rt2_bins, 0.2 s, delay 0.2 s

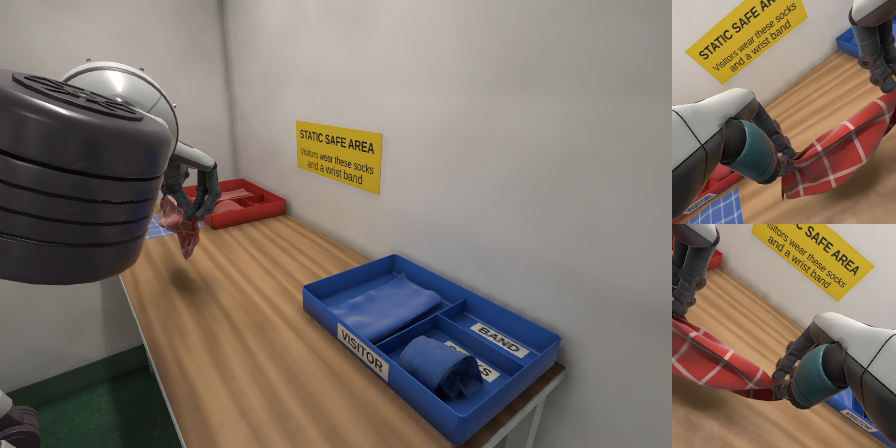R 489 -91 222, 0 0 -100, 100 9 0, 0, tips 22 49 153, 32 64 154, 6 62 154. L 488 101 223, 0 0 -100, -100 8 0, 0, tips 21 -48 154, 30 -65 155, 5 -58 154. Base. Camera 293 -861 477, 55 75 -36, 81 -59 1

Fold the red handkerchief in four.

0 128 128 128 128 128 128 255 128 128 128 128 128 128 128 128 128 128 128 128 128 128 128 255 128 128 128 128 128 128 128 128 128 127 135 128
